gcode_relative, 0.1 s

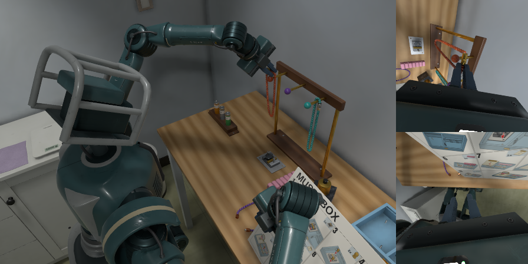R 329 -281 1005, -4 42 -91, 8 -90 -42, 24. L 608 82 1166, 64 0 -77, 77 -1 64, 6. Base. Camera 60 -622 1690, 27 71 -65, 89 -44 -11

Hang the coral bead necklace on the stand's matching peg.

T2 G91 G1 X7.3 Y-2.2 Z-2.0 A0.0 B0.0 C0.0 S0.0
